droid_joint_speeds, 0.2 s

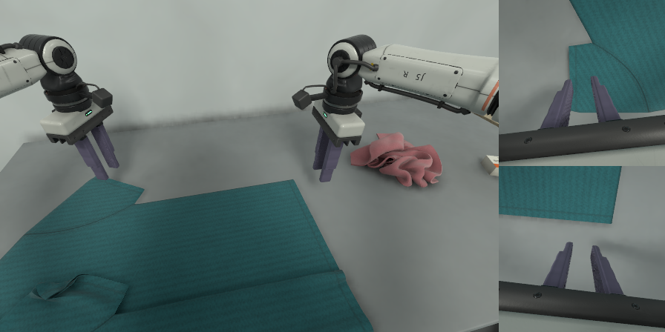R joints 97 24 -100 64 -81 87 -60, 584 -173 236, 0 0 -100, 99 15 0, 33. L joints 92 39 -91 59 92 -92 -81, 590 340 237, -1 0 -100, -98 19 1, 32. Torso joints 297. Base. Head 0 41. Camera 154 0 628, 75 0 -66, 0 -100 0

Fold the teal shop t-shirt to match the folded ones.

[-0.13, -0.49, 0.02, -0.55, 0.00, 0.00, -0.21, 0.75, -0.11, -0.06, 0.02, -0.40, -0.04, 0.11, -0.69, 0.75, 0.000, 0.000, 0.000, 0.00, 0.00, 0.00]
